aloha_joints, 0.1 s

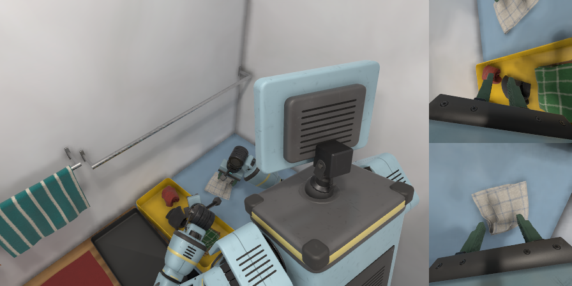R joints 52 -5 -31 90 10 -105 89, 523 -32 65, 22 9 -97, 79 57 23, 66. L joints 36 44 -38 136 15 -78 -45, 451 193 128, 71 -16 -68, -67 14 -73, 30. Torso joints 456. Base. Camera -122 456 1099, 60 -39 -70, -52 -85 2
[0.633, 0.773, -0.665, 2.380, 0.258, -1.354, -0.777, 0.27, 0.912, -0.081, -0.540, 1.563, 0.180, -1.835, 1.548, 0.60, 0.456, 0.000, 0.000, 0.000]

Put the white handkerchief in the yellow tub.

[0.633, 0.773, -0.665, 2.379, 0.259, -1.354, -0.777, 0.27, 0.913, -0.083, -0.545, 1.557, 0.173, -1.813, 1.549, 0.55, 0.456, 0.000, 0.000, 0.000]
